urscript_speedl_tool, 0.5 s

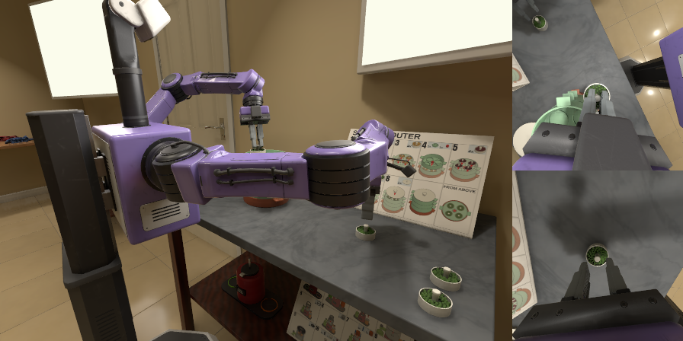R 300 318 639, 1 100 0, -40 0 -92, 32. L -1 146 814, 7 92 -37, -98 0 -18, 11. Base. Camera 396, -1 28 96, 100 4 0

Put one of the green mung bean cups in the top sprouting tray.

speedl(in_tool([0.000, 0.000, 0.000, 0.00, 0.00, 0.00]), a=5) # right
rq_move(169) # right
speedl(in_tool([-0.205, -0.009, -0.075, 0.00, 0.00, 0.00]), a=5) # left
rq_move(255) # left
set_base([0.000, 0.000, 0.000])
